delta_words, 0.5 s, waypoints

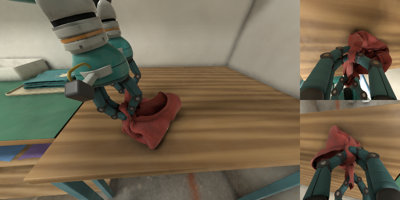R -60 165 183, 20 97 11, -98 20 -6, 0, tips 0 -11 145, 12 4 146, -12 6 148. L -70 164 291, 20 98 -4, 98 -20 8, 0, tips 0 10 146, 12 -6 147, -12 -5 147. Base. Head 0 36. Camera 254, 0 58 81, 100 0 0

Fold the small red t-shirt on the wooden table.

R left 3 down 4 tipaway 0t500526485i500481490m500477487 L left 2 down 4 tipaway 0t500471483i500524487m500521489 B500500500 E500500
